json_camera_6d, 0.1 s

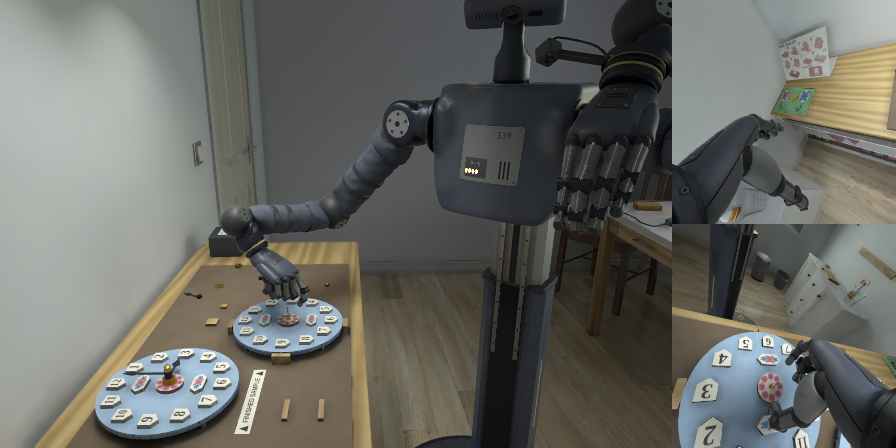R -117 182 1129, 7 93 37, 87 13 -48, 40, tips 15 9 116, 15 85 117, 6 43 74, -10 40 66, -22 39 59. L 277 -18 533, 2 95 30, 66 -24 71, 96, tips 15 12 123, 21 -106 124, 4 -106 125, -13 -107 122, -28 -104 102. Base. Camera 607, -2 -95 -30
{"right": {"position": [-0.117, 0.182, 1.129], "rotation": [0.490, -0.354, 0.797, 0.869, 0.126, -0.478], "gripper": 0.040, "thumb": [0.015, 0.009, 0.116], "index": [0.015, 0.085, 0.117], "middle": [0.006, 0.043, 0.074], "ring": [-0.010, 0.040, 0.066], "little": [-0.022, 0.039, 0.059]}, "left": {"position": [0.277, -0.018, 0.533], "rotation": [-0.749, -0.187, 0.635, 0.662, -0.241, 0.710], "gripper": 0.096, "thumb": [0.015, 0.012, 0.123], "index": [0.021, -0.106, 0.124], "middle": [0.004, -0.106, 0.125], "ring": [-0.013, -0.107, 0.122], "little": [-0.028, -0.104, 0.102]}, "base": [0.000, 0.000, 0.000]}

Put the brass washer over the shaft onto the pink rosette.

{"right": {"position": [-0.138, 0.173, 1.151], "rotation": [0.614, -0.332, 0.716, 0.785, 0.167, -0.596], "gripper": 0.024, "thumb": [0.016, 0.021, 0.106], "index": [0.016, 0.073, 0.107], "middle": [0.006, 0.044, 0.073], "ring": [-0.010, 0.041, 0.065], "little": [-0.021, 0.039, 0.059]}, "left": {"position": [0.277, -0.018, 0.533], "rotation": [-0.749, -0.186, 0.635, 0.662, -0.241, 0.710], "gripper": 0.096, "thumb": [0.015, 0.012, 0.123], "index": [0.021, -0.106, 0.124], "middle": [0.004, -0.106, 0.125], "ring": [-0.012, -0.107, 0.122], "little": [-0.028, -0.104, 0.102]}, "base": [0.000, 0.000, 0.000]}
